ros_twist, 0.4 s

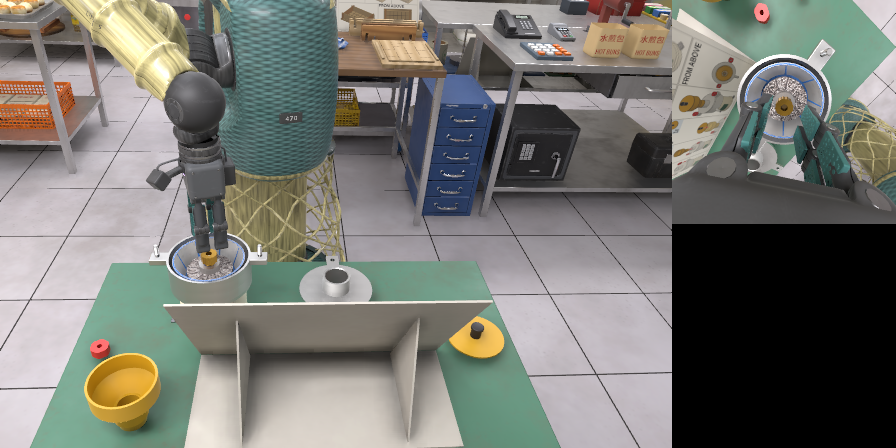R 668 -275 199, 0 0 -100, -100 -4 0, 40. Camera 1412 -339 728, -76 30 -57, 34 94 5

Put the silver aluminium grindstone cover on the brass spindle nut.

twist: {linear: {x: 0.012, y: 0.116, z: 0.066}, angular: {x: -0.01, y: 0.01, z: 1.42}}
gripper: {position: 0.048}
